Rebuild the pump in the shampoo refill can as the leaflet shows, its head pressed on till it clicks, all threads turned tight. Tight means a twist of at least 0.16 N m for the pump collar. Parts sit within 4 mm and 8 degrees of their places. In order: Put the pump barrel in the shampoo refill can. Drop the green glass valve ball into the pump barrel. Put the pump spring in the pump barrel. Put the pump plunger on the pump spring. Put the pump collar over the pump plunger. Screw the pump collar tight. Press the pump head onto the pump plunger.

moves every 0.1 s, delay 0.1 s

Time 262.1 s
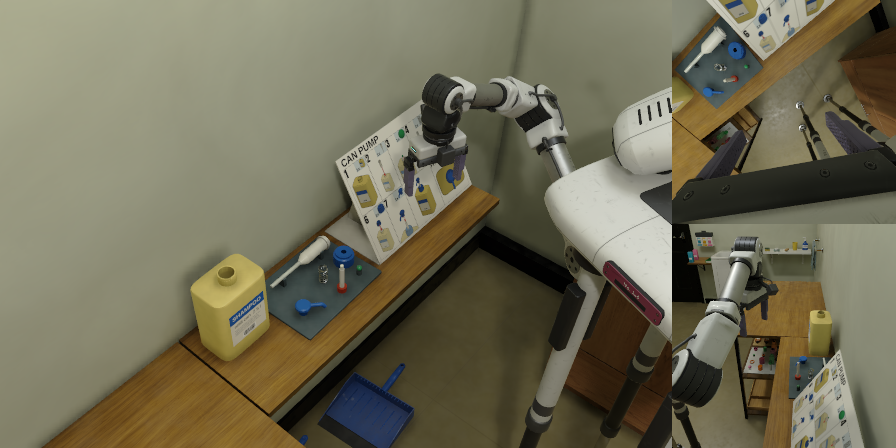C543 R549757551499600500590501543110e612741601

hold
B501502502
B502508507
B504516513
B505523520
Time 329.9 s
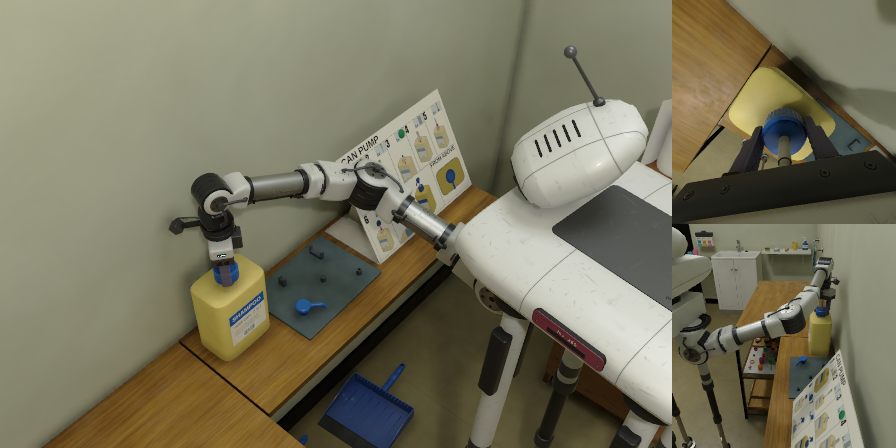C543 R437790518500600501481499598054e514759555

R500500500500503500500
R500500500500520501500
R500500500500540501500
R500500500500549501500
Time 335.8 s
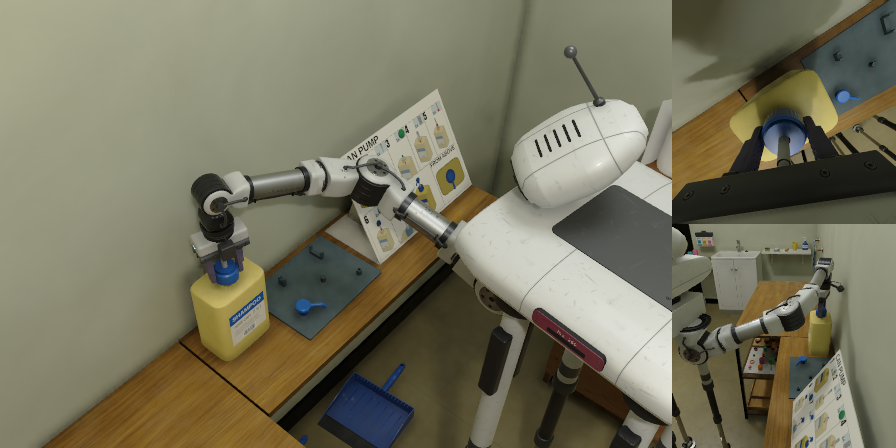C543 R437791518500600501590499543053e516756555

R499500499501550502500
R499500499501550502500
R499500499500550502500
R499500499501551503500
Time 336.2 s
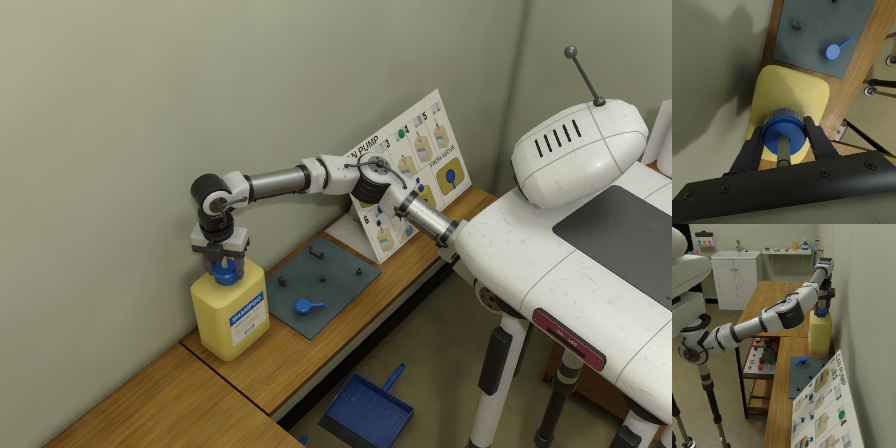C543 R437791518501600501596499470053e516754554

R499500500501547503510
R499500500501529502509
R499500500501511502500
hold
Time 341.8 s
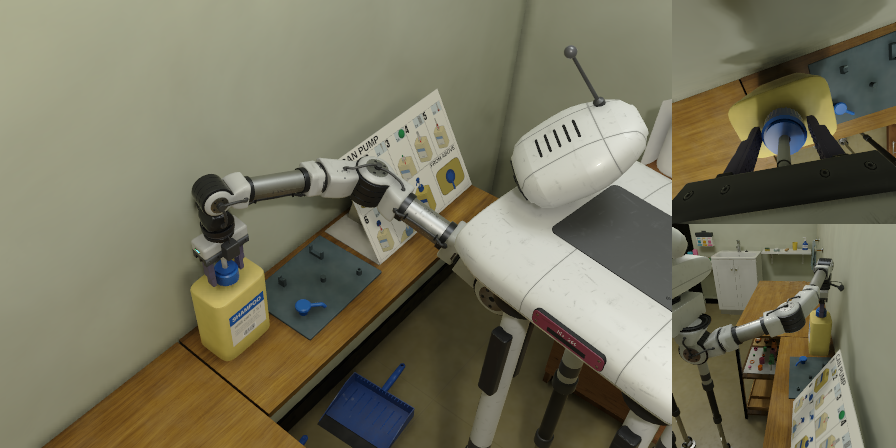C543 R437791518500600501573500568062e515757555

R500500500500449499500
R500500500500450499500
R500500500500453499500
R500500500500470499500
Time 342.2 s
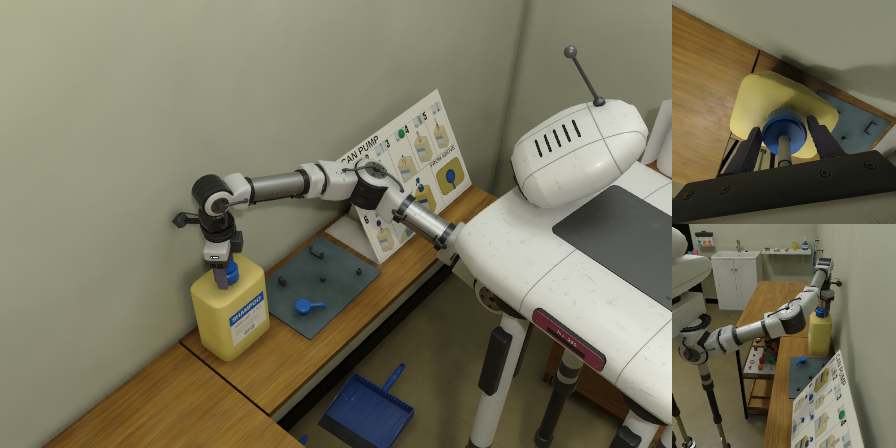C543 R437791518499600501498499600062e515759555

hold
hold
R500500500500500500485
hold
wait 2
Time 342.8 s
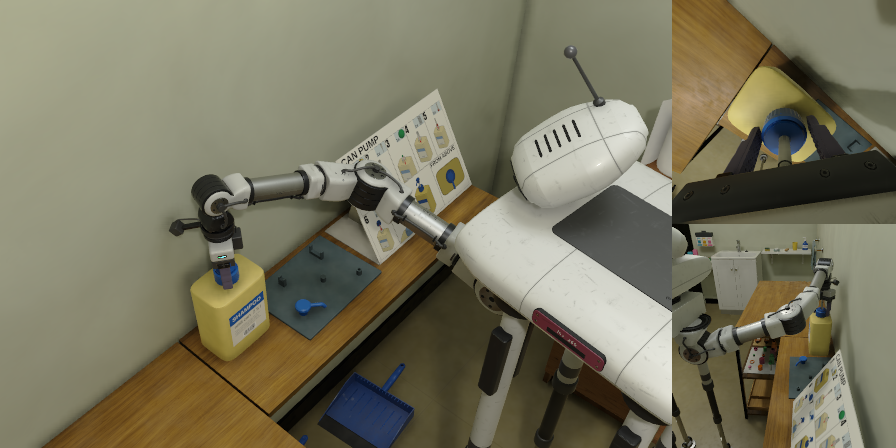C543 R437791518500600501480499598062e514759555

hold
hold
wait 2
R500500500500521501500
R500501500500542501500
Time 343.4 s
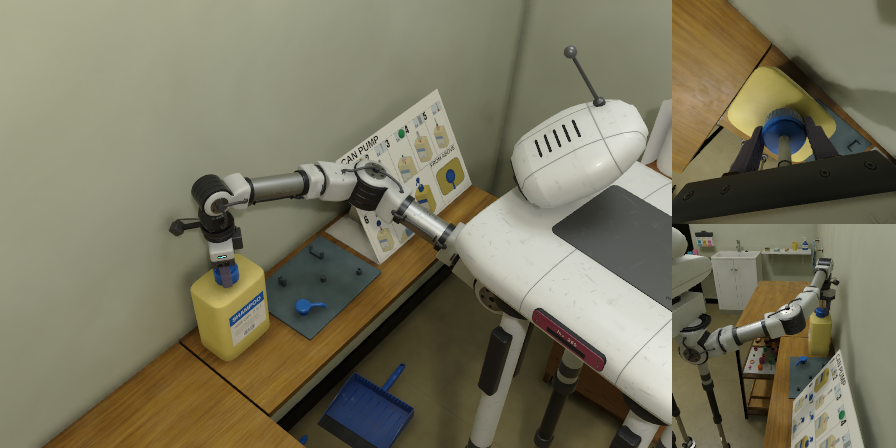C543 R437791518500600501480499598053e514759555

R500501500500550501500
R500501500501550501500
R500501500501550501500
R500501500501550502500
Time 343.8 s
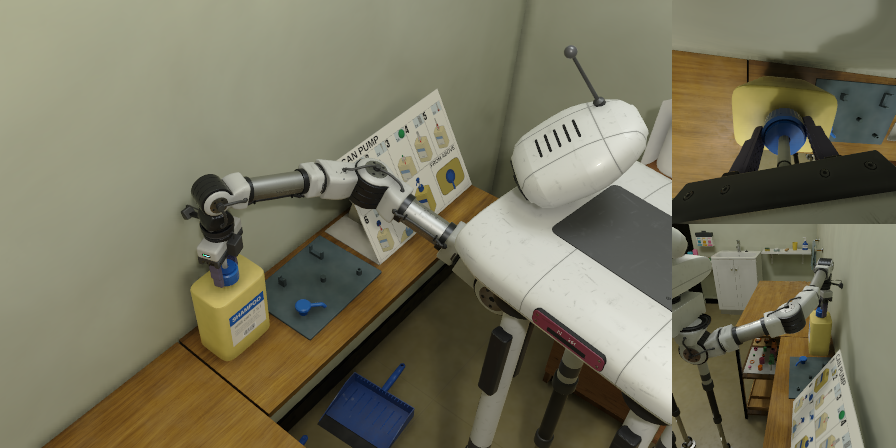C543 R437791518500600501537499593053e515758555

R500500500501551502500
R500500500500551501500
R500500499500550501500
R499500499500550502500
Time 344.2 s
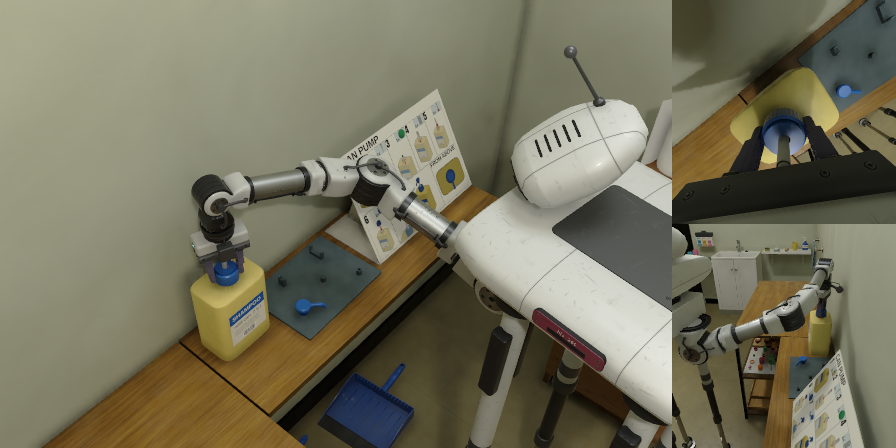C543 R437791518500600501594499534053e516756555

R499500499500550502500
R499500500501550502500
R499500500501550503500
R499500500501547503510
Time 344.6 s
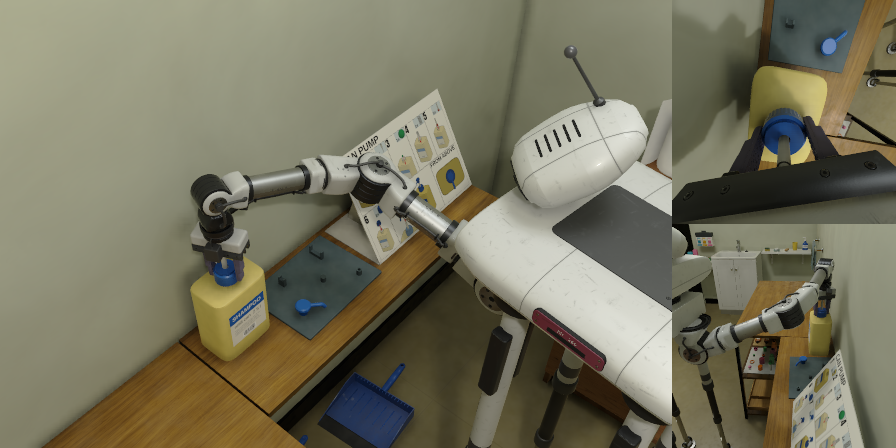C543 R437791518501600501592499462053e516753554

R499500500501530502509
R499500500501511502500
hold
R499500500501500501500
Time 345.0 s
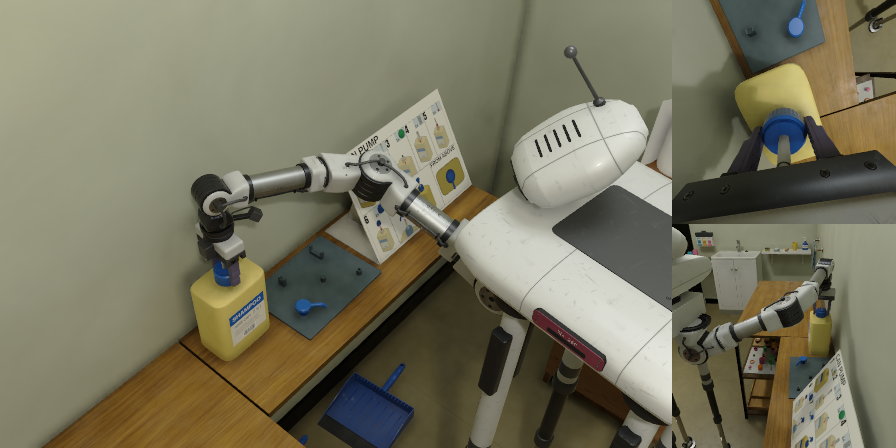C543 R437791518501600500566500425056e517752554

hold
R500500500500497500500
R500500500500480500500
R500500500500463499500
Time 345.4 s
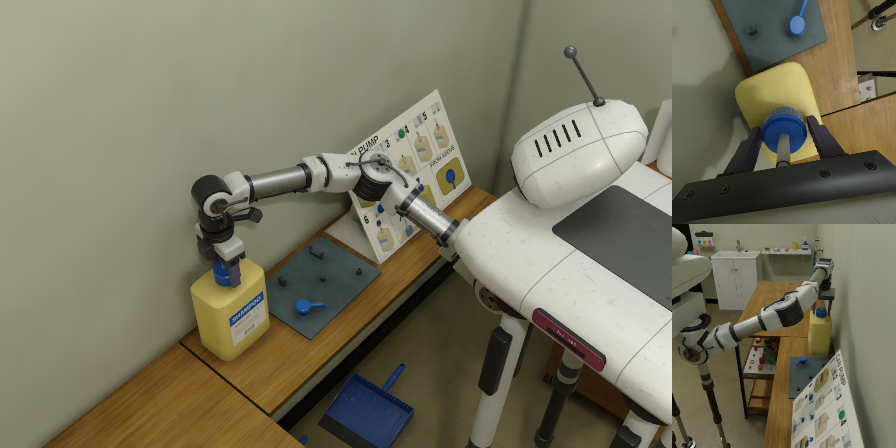C543 R437791518500600501567501426062e517752554

R500500500500455499500
R500501500500453499500
R500500500500453499500
R500500500500456499500
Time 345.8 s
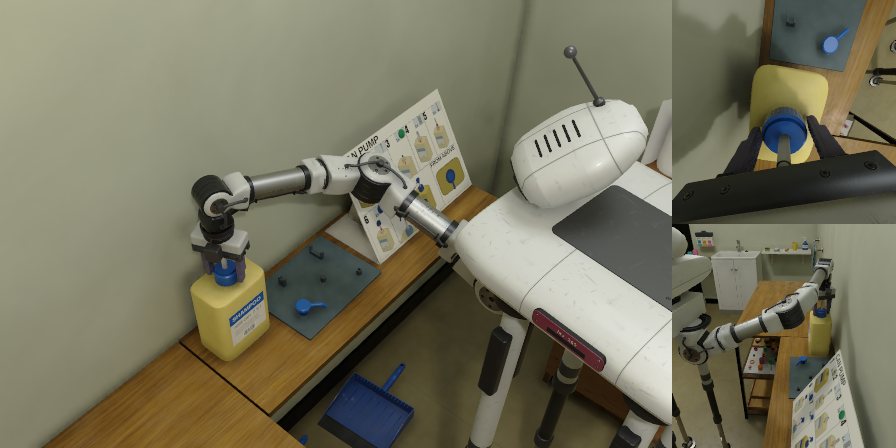C543 R437792518500600501598501478062e516754555

R500500500500472499500
hold
hold
R500500500500500500485
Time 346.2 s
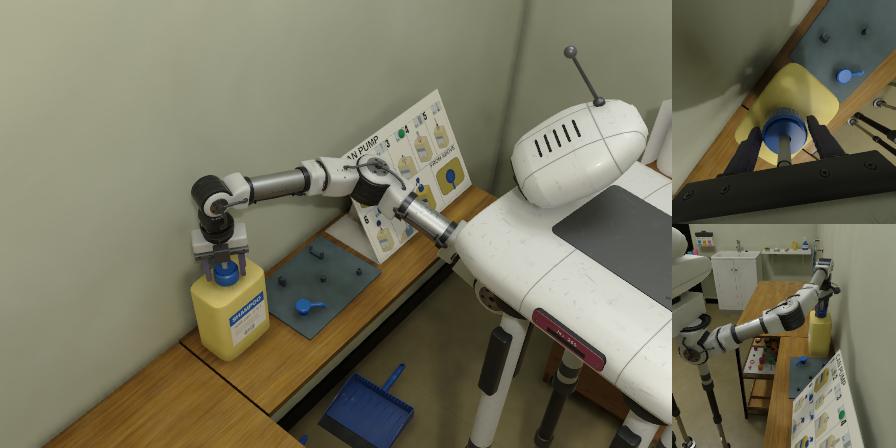C543 R437791518500600502598500520062e516755555

hold
hold
hold
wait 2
R499500500500503500500
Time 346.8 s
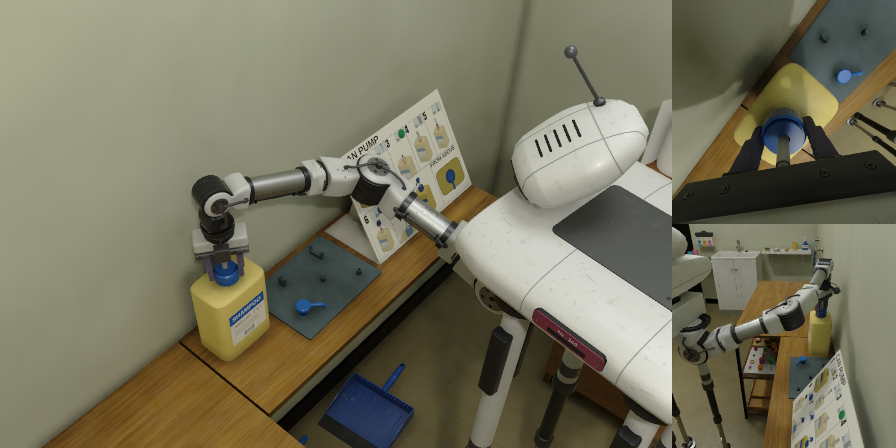C543 R437791518500600502598500520053e516755555

R499500500500516501500
R499500500500530501500
R499500500500536501500
R499500500500535502500
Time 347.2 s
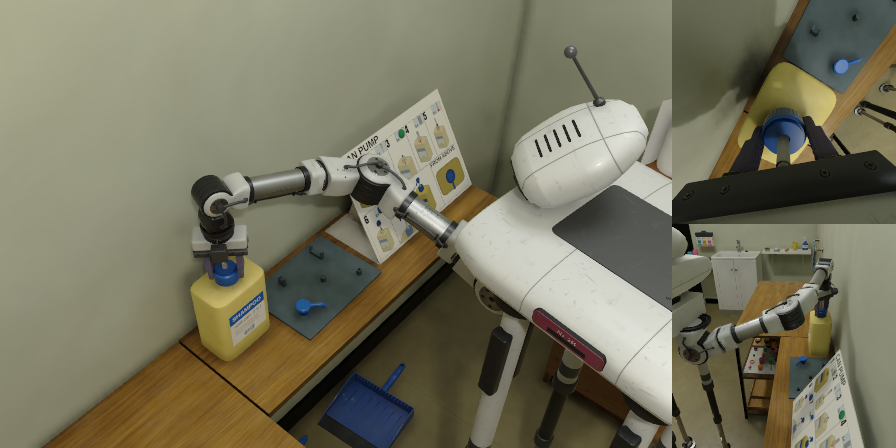C543 R437791518501600501600500498053e516755555

R499500500500529502500
R499500500501522502500
R499500500501515502500
R499500500501510502500
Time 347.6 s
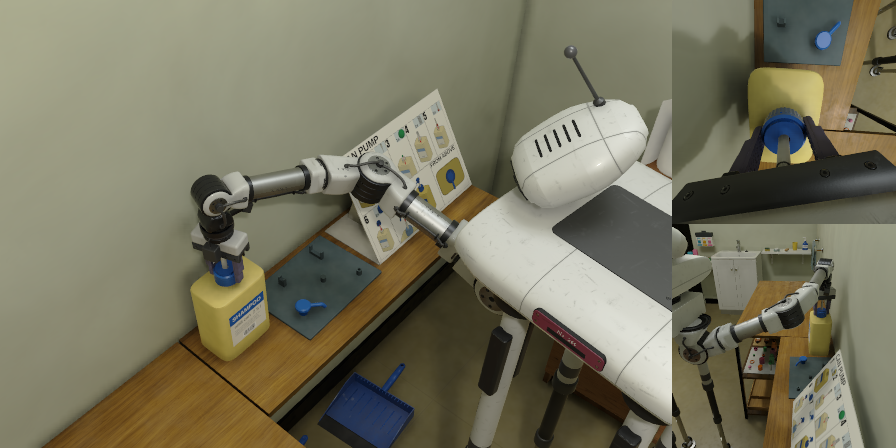C543 R437792518501600501590500457053e516753554

hold
hold
R499500500500501501513
hold
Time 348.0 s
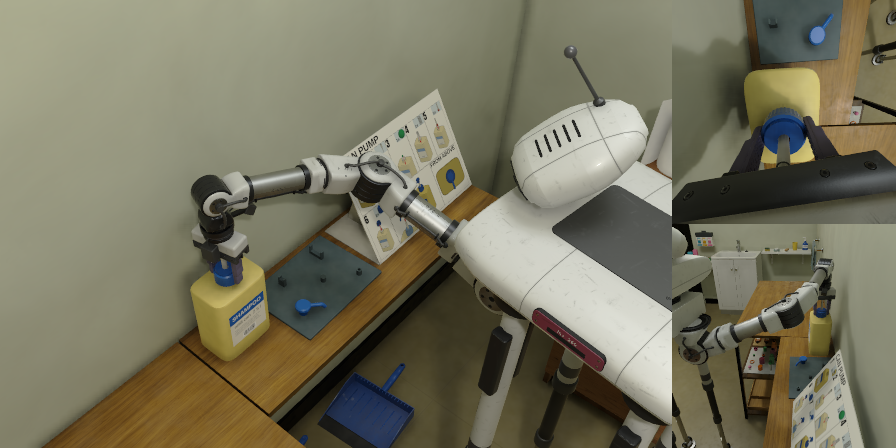C543 R437792518501600501586500449053e517753554

hold
hold
R500498500
R501488501
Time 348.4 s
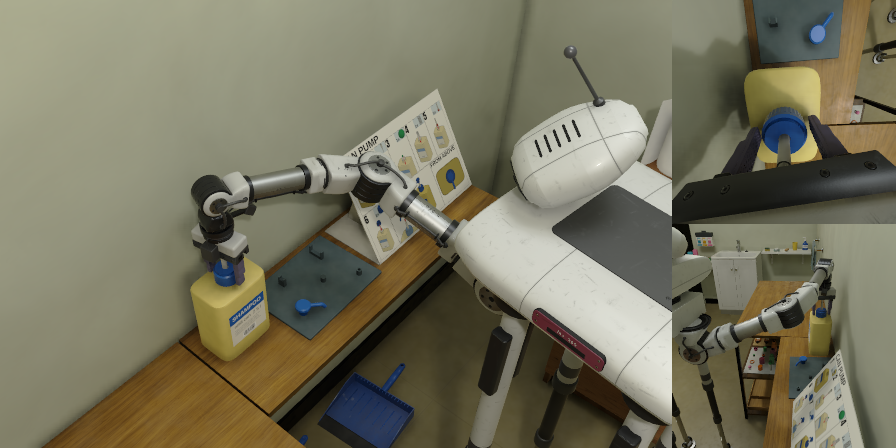C543 R437792518500600501586500449066e517753555

R503476502
R513472511
R524476520500499500500
R533489524500493500500
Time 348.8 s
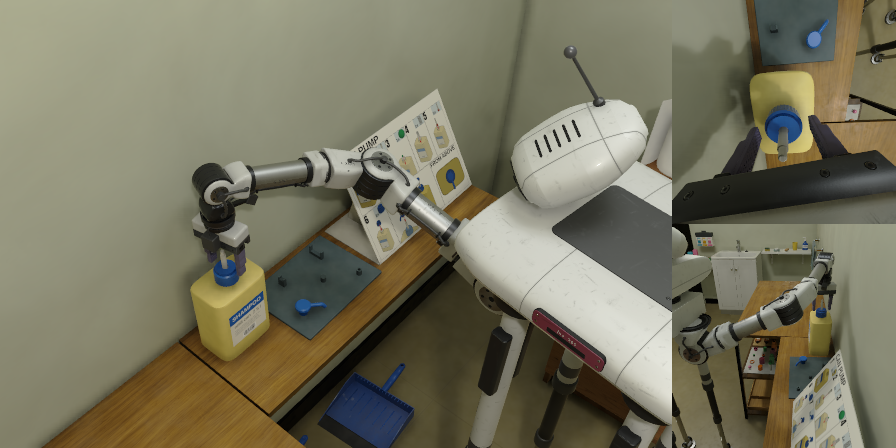C543 R439783520500600501586501449066e519749555

R537502522500484500500
R537512517500471500500
R535516511499458499500
R535519508499452498500
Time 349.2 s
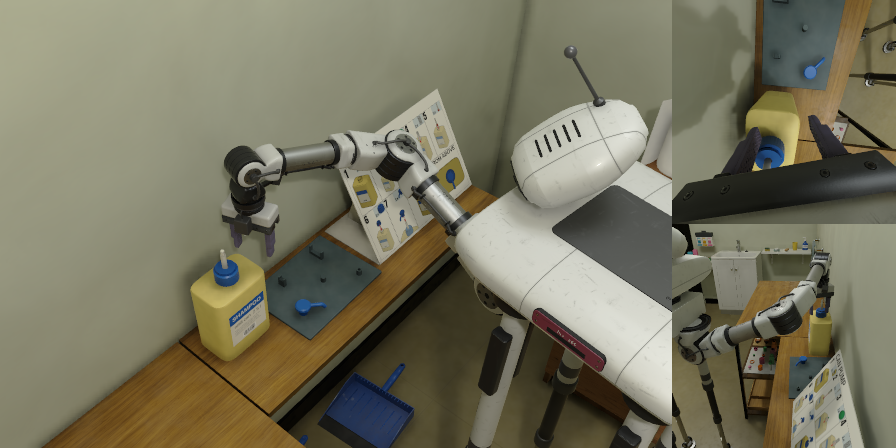C543 R454783529499600501595502470066e532749569

R536521507499451499500
R534522507499451499500e527514523
R531523506500451499497e524513519
R526528504500451499500e521512515
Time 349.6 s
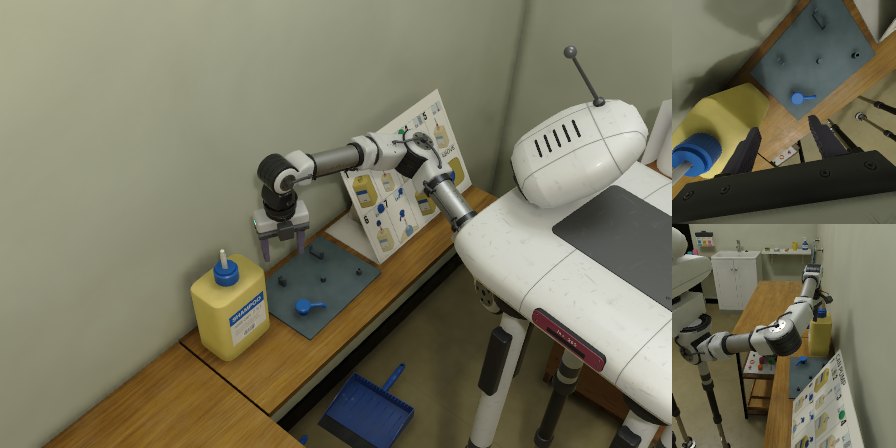C543 R469791533499600500591501541066e543757580

R519534502500451498500e516515513
R510542500500451498492e506523510
R502548498499452499488
R497548497499455500500
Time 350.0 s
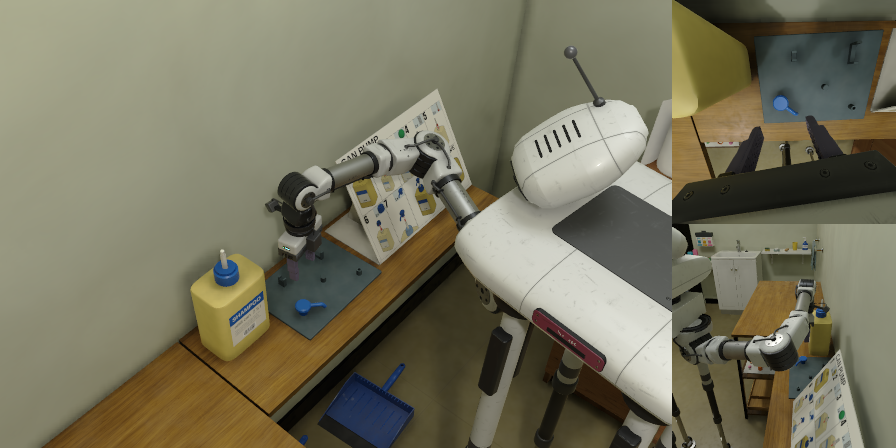C543 R478806534500600500541500591058e549764586

R495543497500461500500
R497534497500475500500
R499525498500488500500
R499513500
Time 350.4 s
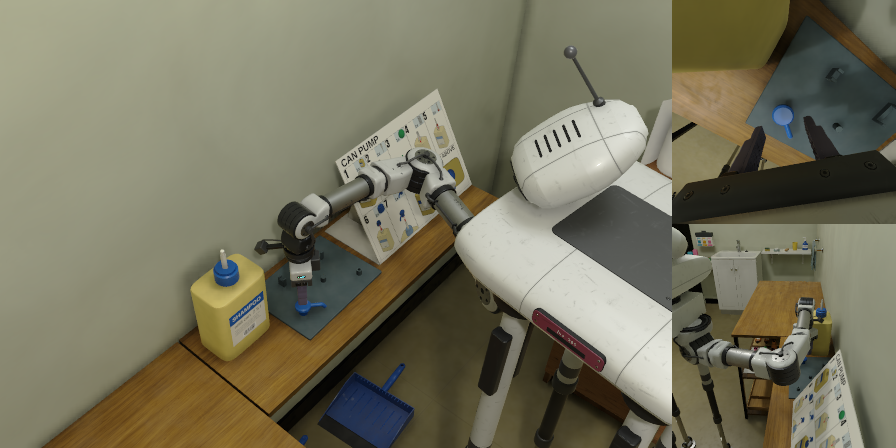C543 R476824532500600500487500599054e547777587

hold
R500500500
hold
R500501500
R501506499
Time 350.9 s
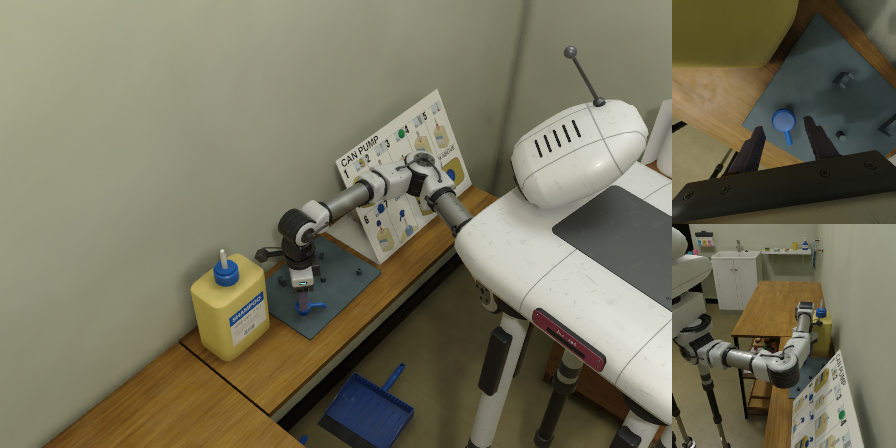C543 R476828532500600500484500599054e547778588

R501512499500501500500
R501515499
R501515499
R500514500
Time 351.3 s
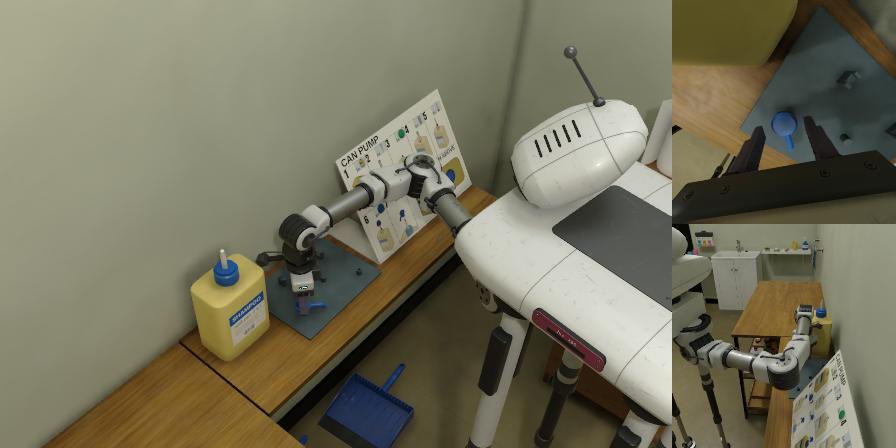C543 R476832532500600500485500599054e547780588

R500512500
R500507500
hold
hold
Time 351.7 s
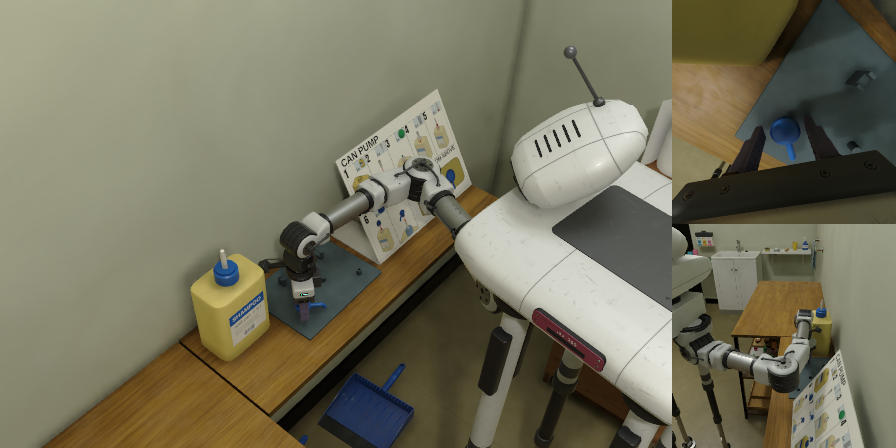C543 R476837532500600500485500599054e547783588

R500500500500500500460
R500500500500500500460
R500500500500500500460
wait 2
R500500500500500500460
R500500500500500500490
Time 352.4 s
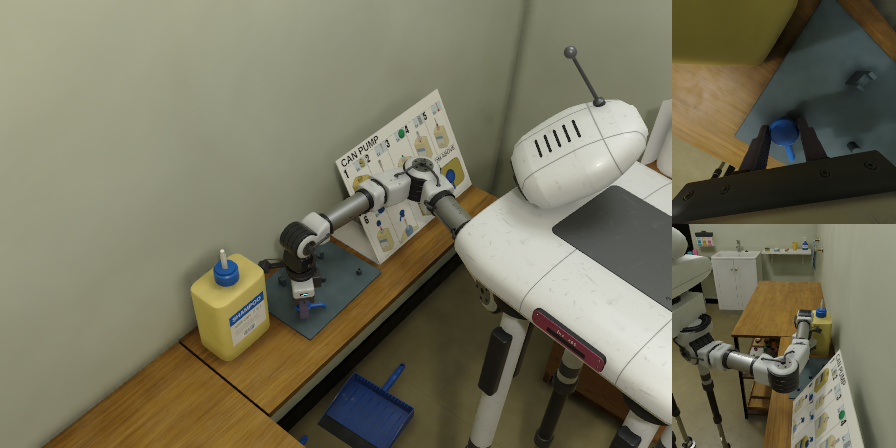C543 R476837532500600500485500599037e547783588

R500500500500500500490
R500500500500500500490
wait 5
R500489500
R499476500500501500500
R498463499500505500500
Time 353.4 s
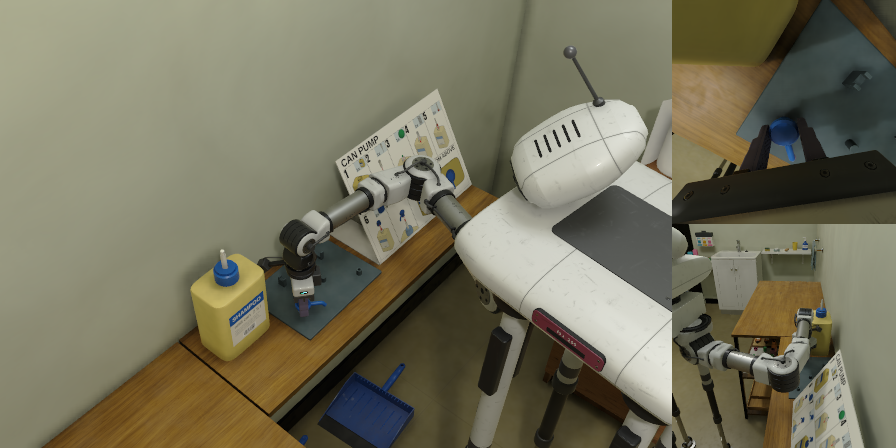C543 R476834532500600500485500599036e547782588

R497455499500509500500
R497450499500512500500
R496449499500514499500e497462491
R495448499500515499500e500455489
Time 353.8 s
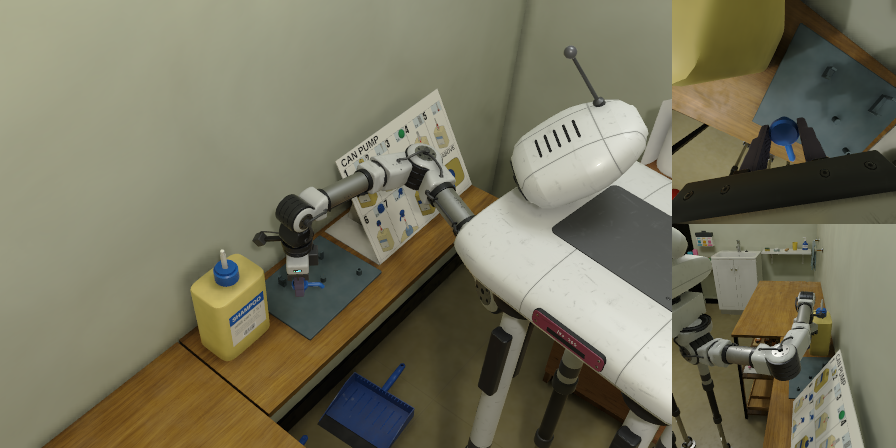C543 R475817532499600500497500600036e546772586

R494448498501515500500e499459487
R491449496501516500500
R486451495500517500500
R480453493500518500500e483479480
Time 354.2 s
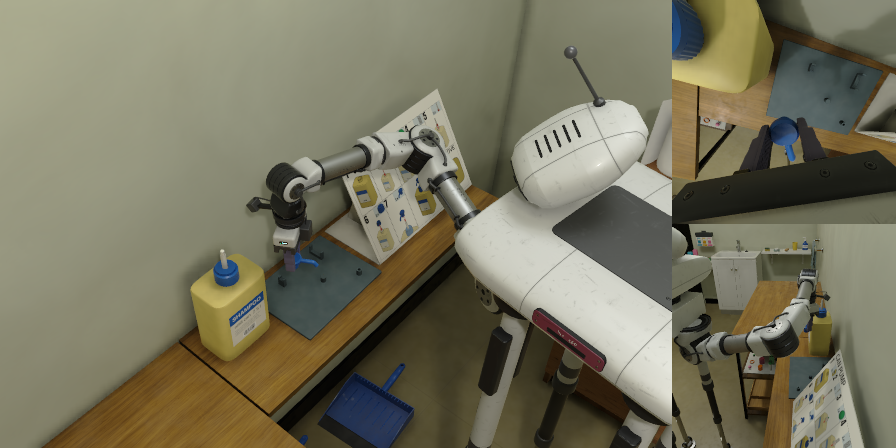C543 R472792530500600500523500597036e545755581

R475456491500518500500e478481476
R470460489500518501500
R467463488501519501500
R465469488501518500500
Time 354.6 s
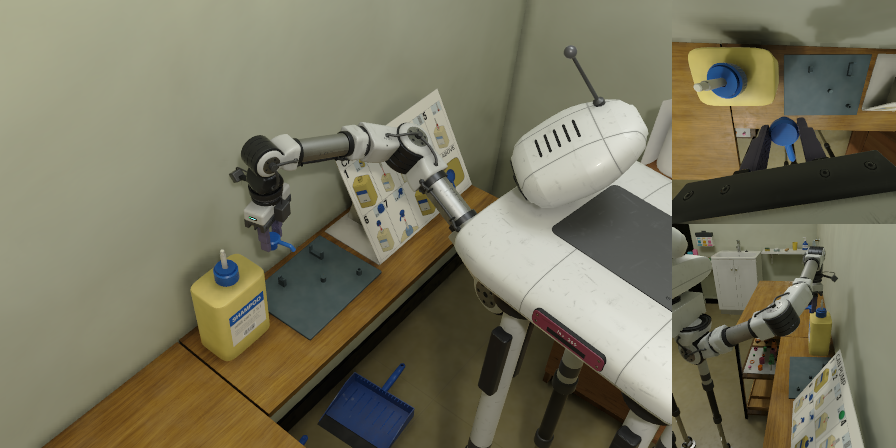C543 R460773526500600500548500588036e536746570

R463475487501516500500
R462486487500509501500
R463495487500503501500
R469502490
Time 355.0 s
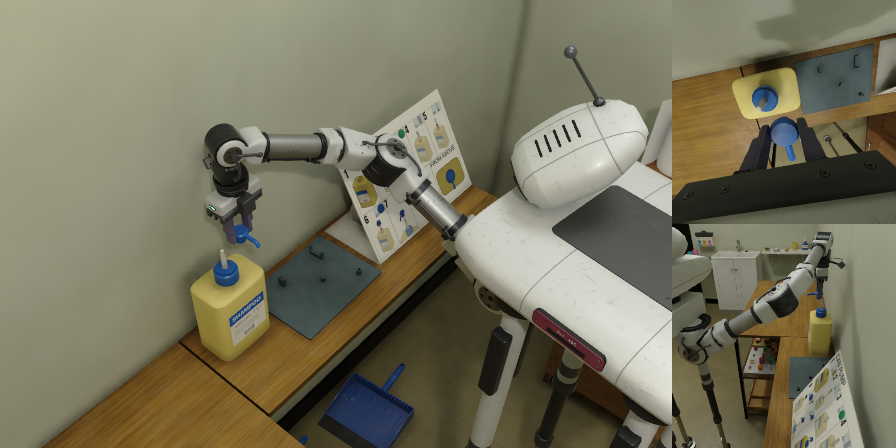C543 R445764520500600499564500577036e523740553

R477504492
R487503496
hold
hold
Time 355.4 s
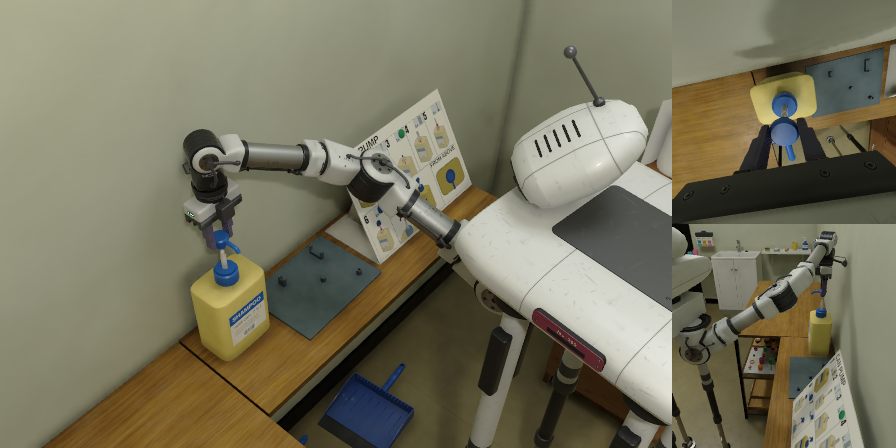C543 R436765518500600500564500577036e515742543

hold
R500508501500502500500
R500514501499503500500
R500515501
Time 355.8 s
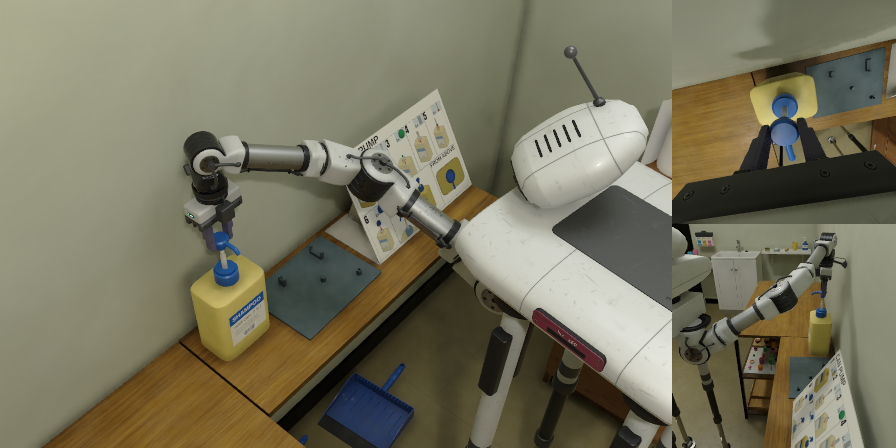C543 R436767518500600500565500576036e515743544

R500512501
R500510500
R499511500
R499512500
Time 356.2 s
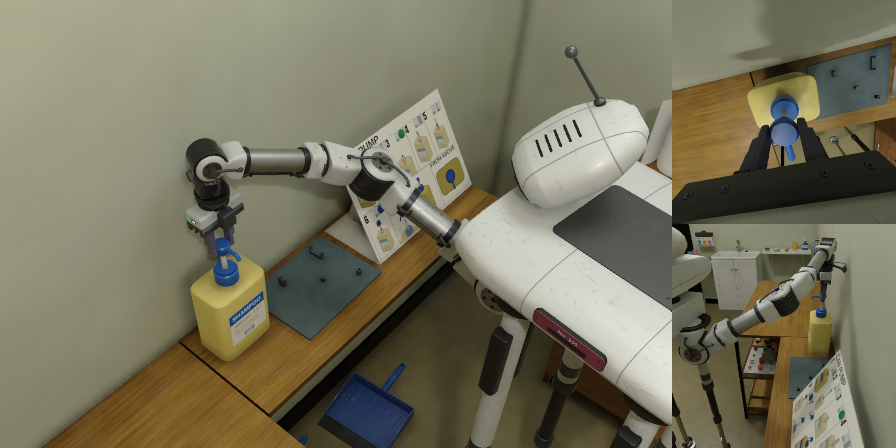C543 R437771518500600499566501575036e516745547

R499514500
R498516501
R498516501
R498515501
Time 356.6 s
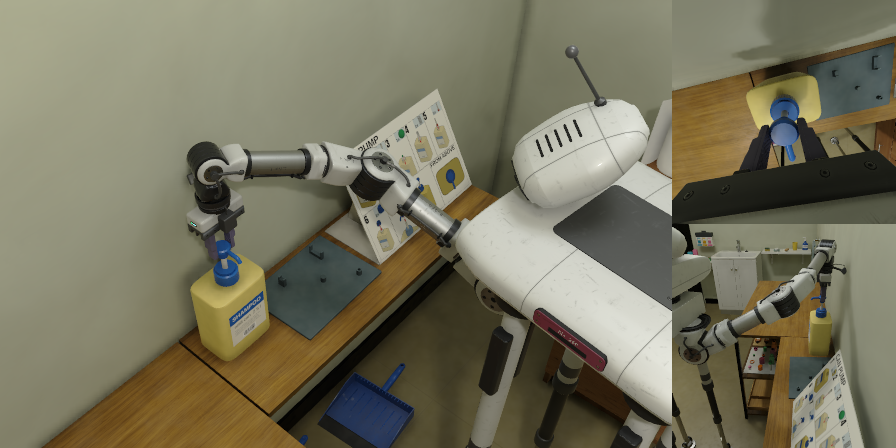C543 R437772518499600499566501575036e516745548

R498515501
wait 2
R498511501
R498507501
R498504501
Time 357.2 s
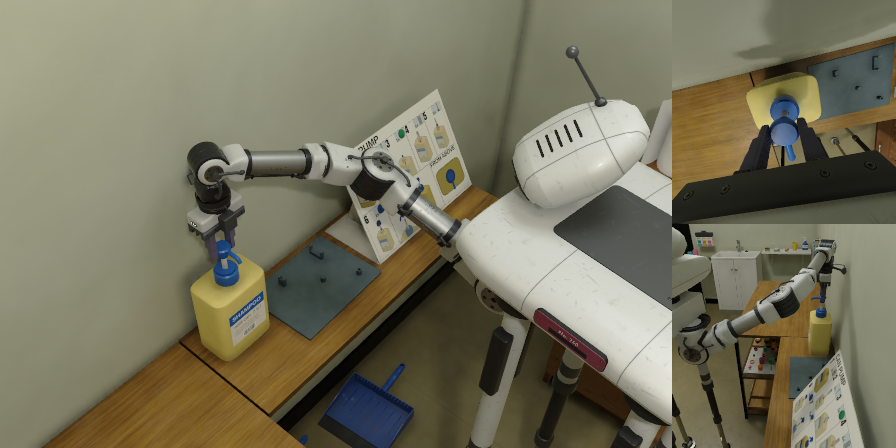C543 R437772518499600499566501575036e516746548

R499501501500500499520
R499500501
hold
hold
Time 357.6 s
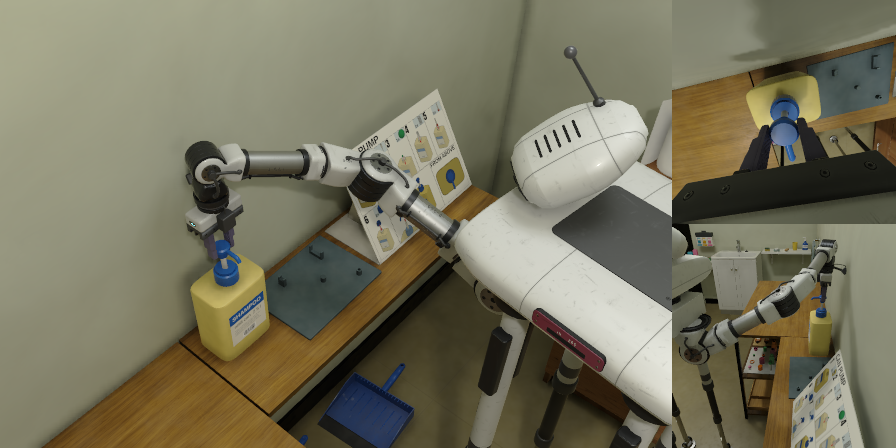C543 R436772518501600498566501575036e516746547

hold
hold
R500498500
R500490500
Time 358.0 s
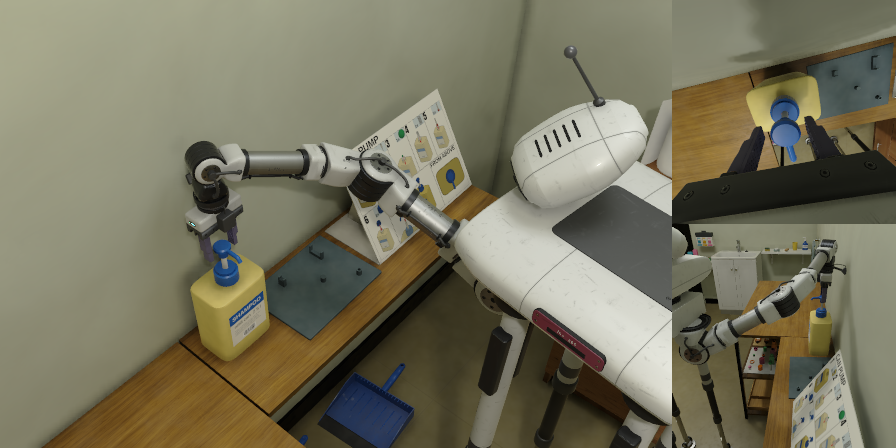C543 R436772518500600499566501575056e516746547

R502481499
R509474498
R518473498
R532481498
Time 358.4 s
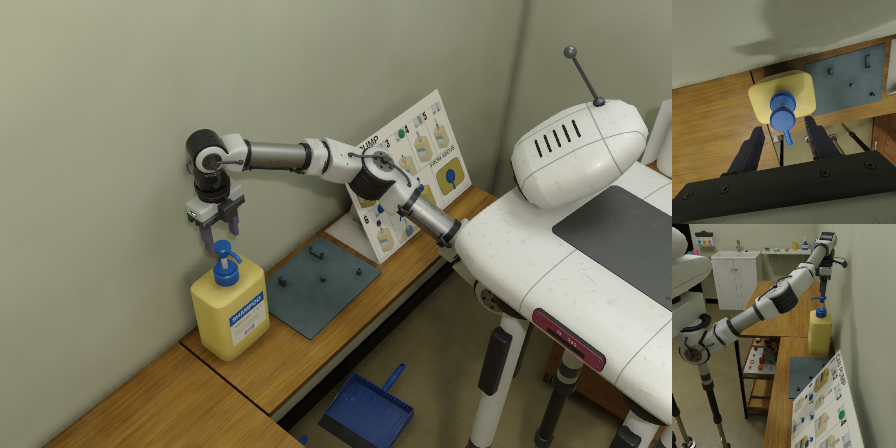C543 R439763518500600499566501575056e516742545

R542492497
R544497498
R540498497500500500500
R531498497
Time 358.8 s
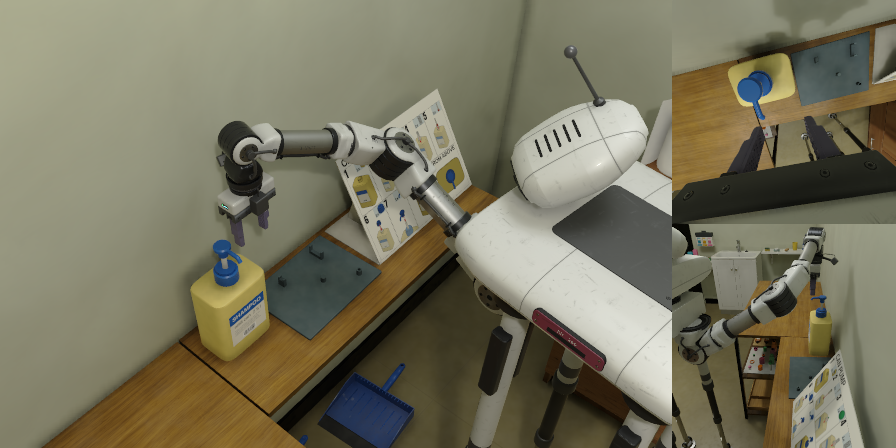C543 R454760517500600499566501575056e527738555

R522499498
R511500499
hold
hold
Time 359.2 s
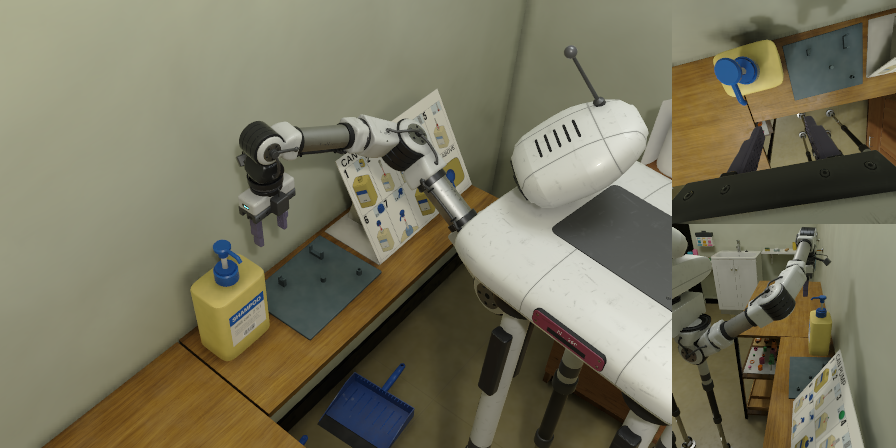C543 R464759516500600499566501575056e533737561

hold
hold
hold
hold
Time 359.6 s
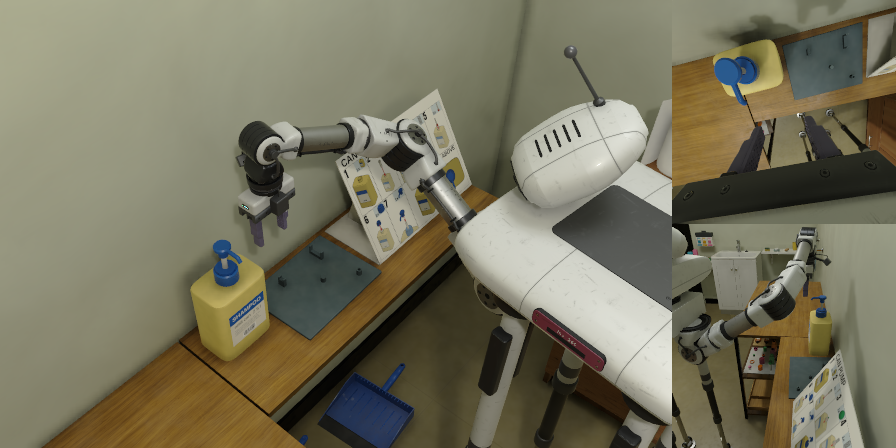C543 R464759516500600499566501575056e533737561

hold
hold
hold
hold
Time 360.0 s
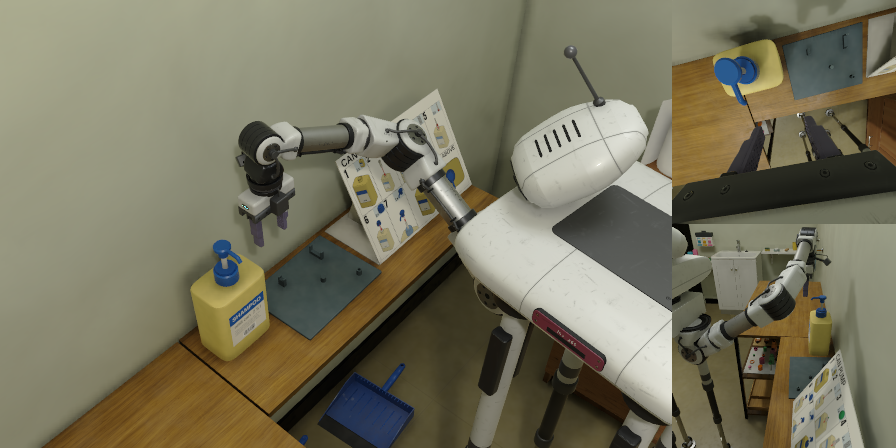C543 R464759516500600499566500575056e533737561

done
